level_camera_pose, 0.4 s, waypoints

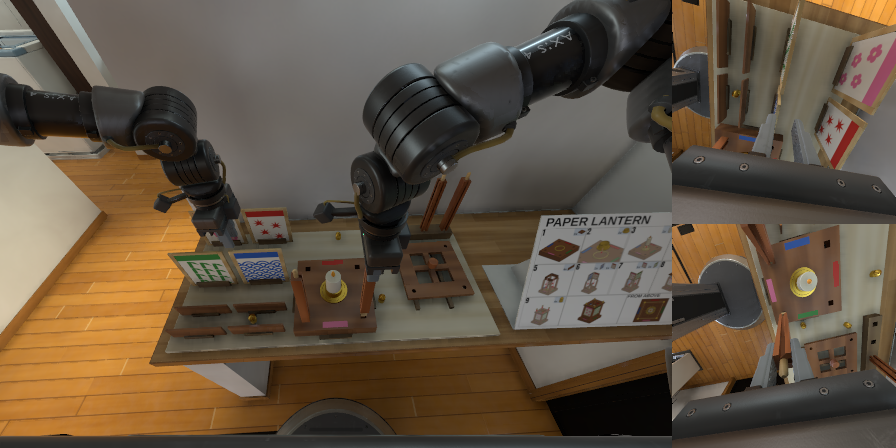R 64 395 245, 0 100 0, -5 0 100, 19. L -252 458 371, 0 100 0, -4 0 100, 24. Base. Head 0 48. Camera 657, 0 74 67, 100 1 0
R516599311500600500495500600019 L437614343500600500496500600024 B500500500 E500500

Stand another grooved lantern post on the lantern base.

R516601311500600500495500600000 B500500501
